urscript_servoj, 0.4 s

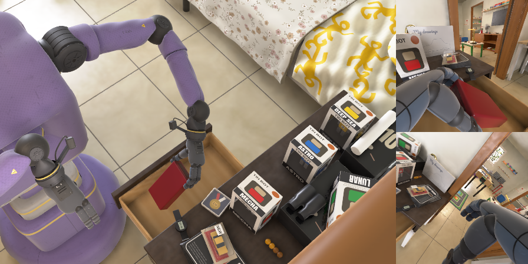R joints 116 7 -85 100 71 -96 92, 475 45 1088, 0 0 -100, 100 0 0, 83, tips 17 -11 104, 26 92 107, 7 92 107. L joints 12 73 -26 100 114 -34 -9, 458 360 812, -8 -60 -79, -99 16 -2, 83, tips 17 9 105, 26 -91 106, 7 -92 106. Torso joints 289. Camera 952 11 2162, -37 31 -87, 64 77 1
servoj([2.0184, 0.1152, -1.4753, 1.7531, 1.2442, -1.6821, 1.6036]) # right
rq_move(0) # right
set_thumb([0.017, -0.011, 0.104]) # right
set_index([0.026, 0.092, 0.107]) # right
set_middle([0.007, 0.092, 0.107]) # right
servoj([0.2093, 1.2724, -0.4455, 1.7404, 1.9849, -0.5881, -0.1607]) # left
rq_move(0) # left
set_thumb([0.017, 0.009, 0.105]) # left
set_index([0.026, -0.091, 0.106]) # left
set_middle([0.007, -0.092, 0.106]) # left
set_torso([0.289])

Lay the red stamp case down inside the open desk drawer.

servoj([2.0186, 0.1151, -1.4754, 1.7541, 1.2444, -1.6829, 1.6047]) # right
servoj([0.2863, 1.0693, -0.4899, 1.5665, 1.9745, -0.7006, -0.2517]) # left
rq_move(39) # left
set_thumb([0.018, -0.020, 0.109]) # left
set_index([0.026, -0.067, 0.107]) # left
set_middle([0.007, -0.078, 0.108]) # left
